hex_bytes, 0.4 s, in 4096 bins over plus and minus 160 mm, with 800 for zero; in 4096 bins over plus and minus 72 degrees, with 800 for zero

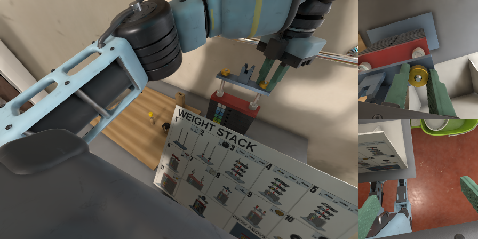R 341 149 -53, -1 100 0, 89 0 -45, 110. L 239 212 326, 0 100 1, 41 1 -91, 24. Base. Head 27 48. Camera 516, 0 74 67, 100 0 0

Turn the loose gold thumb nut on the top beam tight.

800800800800800800000800800800800800800A51800800800800800
